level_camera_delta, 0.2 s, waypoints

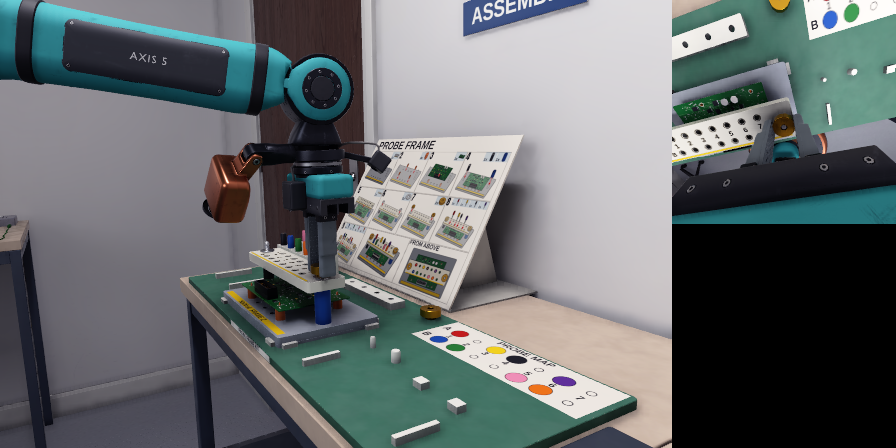R -25 161 672, 0 100 0, 44 0 -90, 27. Camera 265, -1 16 99, 100 3 0

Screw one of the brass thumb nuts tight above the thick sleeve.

R500500500500465500511
